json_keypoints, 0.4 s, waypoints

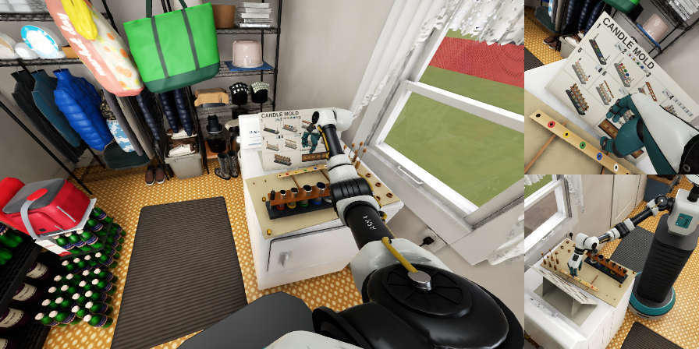R 612 -528 1075, 4 1 -100, 100 -9 4, 35, tips 15 22 125, 24 72 126, 6 72 125, -10 40 66, -21 39 59. Base. Head -26 43. Camera 85 -16 1556, 65 -33 -69, -44 -90 2
{"arm": {"points": [608.0, -528.4, 1194.9, 584.9, -525.2, 1074.0, 639.7, -530.3, 1076.0], "thumb": [15.2, 22.0, 124.5], "index": [23.7, 71.9, 125.5], "middle": [5.8, 72.4, 125.1], "ring": [-9.9, 40.4, 65.8], "little": [-21.2, 39.0, 59.3]}, "base": [0.0, 0.0, 0.000], "head": [-0.451, 0.752]}

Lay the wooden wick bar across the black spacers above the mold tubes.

{"arm": {"points": [610.3, -522.2, 1193.5, 587.1, -519.1, 1072.6, 642.3, -524.1, 1074.6], "thumb": [15.3, 21.9, 124.6], "index": [23.7, 72.6, 125.5], "middle": [5.8, 72.9, 125.1], "ring": [-9.9, 40.4, 65.6], "little": [-20.9, 39.0, 59.4]}, "base": [-11.9, -35.2, 0.095]}
